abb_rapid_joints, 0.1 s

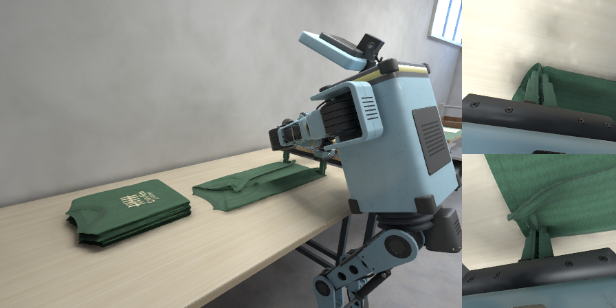R joints 98 27 -90 81 -103 80 -125, 554 -147 17, 1 0 -100, 0 100 0, 3. L joints 89 -11 -93 90 66 -90 100, 318 -149 17, 0 -1 -100, 2 100 -1, 4. Torso joints 431. Base. Camera -356 1017 484, 74 -61 -29, -63 -78 2
T_ROB_R: MoveAbsJ [98.3,26.9,-90.2,80.5,-103.1,80.5,-125.1], vmax, fine, tool0;
T_ROB_R: g_MoveTo 3.3;
T_ROB_L: MoveAbsJ [89.4,-10.5,-93.2,89.6,65.8,-90.5,99.7], vmax, fine, tool0;
T_ROB_L: g_MoveTo 4.1;
Set_torso [431.4];
Set_base [0.0,0.0,0.0];

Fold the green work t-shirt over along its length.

T_ROB_R: MoveAbsJ [98.7,26.7,-90.1,80.8,-102.8,81.0,-124.8], vmax, fine, tool0;
T_ROB_R: g_MoveTo 2.5;
T_ROB_L: MoveAbsJ [89.7,-10.0,-92.8,90.7,66.1,-91.1,100.0], vmax, fine, tool0;
T_ROB_L: g_MoveTo 2.9;
Set_base [0.0,0.2,0.0];
